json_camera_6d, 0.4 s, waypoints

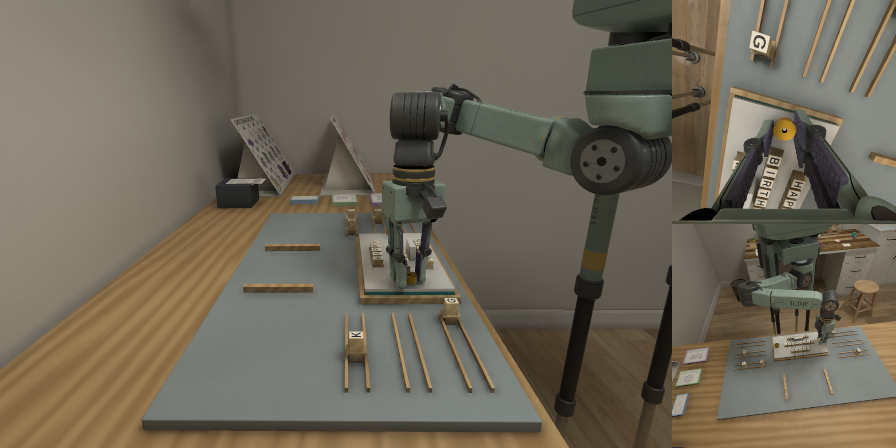R 120 77 685, 1 96 29, -97 9 -24, 26. Base. Camera 340, -2 -95 -30
{"arm": {"position": [0.120, 0.077, 0.685], "rotation": [0.255, 0.281, -0.925, -0.967, 0.087, -0.240], "gripper": 0.026}, "base": [0.000, 0.000, 0.000]}

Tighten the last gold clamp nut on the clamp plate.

{"arm": {"position": [0.120, 0.077, 0.686], "rotation": [-0.617, 0.239, -0.750, -0.787, -0.175, 0.592], "gripper": 0.022}, "base": [0.000, 0.000, 0.000]}
